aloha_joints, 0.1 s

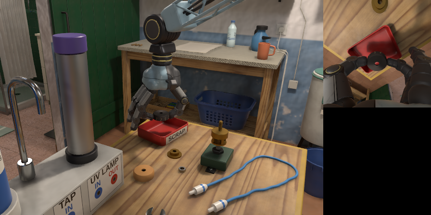R joints 12 62 34 65 -34 62 -59, 911 75 59, 0 0 -100, 13 99 0, 47, tips 0 -36 160, 30 94 177, 0 34 161, -30 94 176. Torso joints 534. Camera 165 416 429, 84 -39 -38, -41 -91 2
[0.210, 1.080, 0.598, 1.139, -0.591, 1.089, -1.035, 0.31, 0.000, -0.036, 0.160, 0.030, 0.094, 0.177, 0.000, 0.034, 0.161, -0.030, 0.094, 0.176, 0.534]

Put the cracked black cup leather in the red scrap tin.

[0.210, 1.094, 0.590, 1.149, -0.596, 1.066, -1.032, 0.21, 0.000, -0.031, 0.158, 0.030, 0.094, 0.177, 0.000, 0.025, 0.158, -0.030, 0.094, 0.176, 0.534]
